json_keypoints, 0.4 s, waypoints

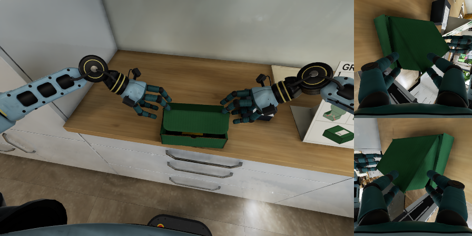R 476 -109 154, -4 73 -68, 12 -67 -73, 55, tips 19 -36 131, 19 35 131, -19 36 131, -19 -39 131. L 453 124 155, 10 -73 -68, 1 -68 73, 54, tips 18 35 131, 19 -35 131, -19 -36 131, -19 39 131. Base. Head 10 54. Camera 125 12 564, 58 10 -81, 17 -99 0
{"right": {"points": [480.3, -196.7, 235.5, 471.3, -83.6, 181.3, 480.0, -134.0, 126.6], "thumb": [18.9, -35.8, 131.4], "index": [18.6, 35.2, 131.2], "middle": [-18.6, 35.9, 130.7], "ring": [-18.6, -39.2, 130.7]}, "left": {"points": [441.6, 211.6, 236.3, 453.8, 99.1, 181.9, 453.2, 149.7, 127.7], "thumb": [18.2, 35.0, 131.1], "index": [18.6, -35.4, 131.1], "middle": [-18.6, -35.5, 131.0], "ring": [-18.6, 38.6, 130.9]}, "base": [0.0, 0.0, 0.000], "head": [0.167, 0.936]}

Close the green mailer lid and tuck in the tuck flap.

{"right": {"points": [481.0, -196.5, 234.5, 472.2, -83.3, 180.5, 480.7, -133.7, 125.6], "thumb": [18.9, -36.1, 131.4], "index": [18.6, 35.6, 131.2], "middle": [-18.6, 35.3, 130.7], "ring": [-18.6, -30.0, 130.8]}, "left": {"points": [441.8, 228.9, 236.9, 457.8, 112.5, 188.0, 451.8, 169.1, 125.0], "thumb": [18.2, 40.5, 131.1], "index": [18.6, -40.8, 131.1], "middle": [-18.6, -40.9, 131.0], "ring": [-18.6, 40.5, 130.9]}, "base": [0.1, 0.0, 0.000], "head": [0.165, 0.936]}
